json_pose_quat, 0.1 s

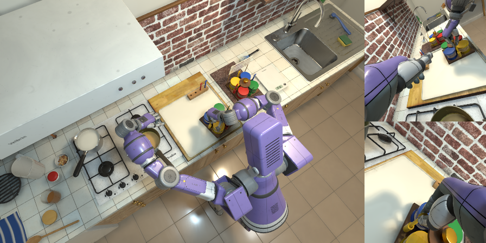R 466 -13 148, -2 0 -100, 99 14 -2, 0, tips 16 37 124, 16 52 126, 6 45 63, -11 43 55. L 558 333 299, 0 -10 -100, -31 95 -9, 0, tips 65 -95 80, 23 -80 105, 5 -84 111, -13 -79 106. Base. Camera 96 435 1411, 33 -21 -92, -53 -85 1
{"right": {"position": [0.466, -0.013, 0.148], "rotation": [0.007, -0.657, -0.754, 0.007], "gripper": 0.000, "thumb": [0.016, 0.037, 0.124], "index": [0.016, 0.052, 0.126], "middle": [0.006, 0.045, 0.063], "ring": [-0.011, 0.043, 0.055]}, "left": {"position": [0.558, 0.333, 0.299], "rotation": [0.007, 0.158, -0.986, 0.048], "gripper": 0.000, "thumb": [0.065, -0.095, 0.080], "index": [0.023, -0.080, 0.105], "middle": [0.005, -0.084, 0.111], "ring": [-0.013, -0.079, 0.106]}, "base": [0.000, 0.000, 0.000]}

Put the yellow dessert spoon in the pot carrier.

{"right": {"position": [0.466, -0.013, 0.143], "thumb": [0.018, 0.049, 0.120], "index": [0.019, 0.040, 0.121]}, "left": {"index": [0.023, -0.081, 0.105], "middle": [0.005, -0.085, 0.111], "ring": [-0.014, -0.078, 0.106]}}
